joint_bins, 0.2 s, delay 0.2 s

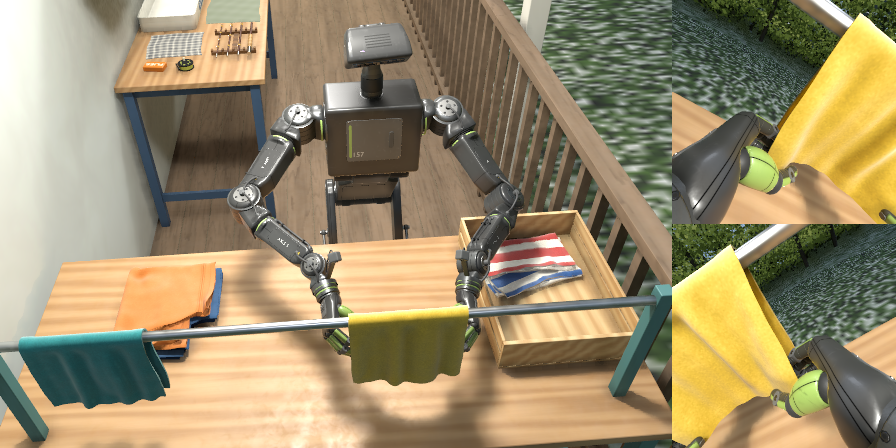R joints 74 32 -83 74 19 -26 138, 729 -88 982, 48 78 -39, 85 -52 2, 16, tips 15 31 124, 21 63 125, 4 62 125, -13 63 122, -28 65 109. L joints 60 28 -58 71 29 -27 107, 733 93 967, 47 -79 -39, -86 -51 -1, 17, tips 15 -31 124, 21 -63 125, 4 -63 125, -12 -63 122, -28 -65 109. Torso joints 391. Base. Camera 1600 -174 2119, -75 3 -66, 6 100 -3

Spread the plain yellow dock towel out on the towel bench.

129 128 128 127 129 129 127 7 128 131 128 128 125 128 128 126 128 128 126 128 128 125 128 128 128 128 128 128 128 128 9 128 125 128 128 130 128 128 130 128 128 130 128 129 131 128 128 128 128 128
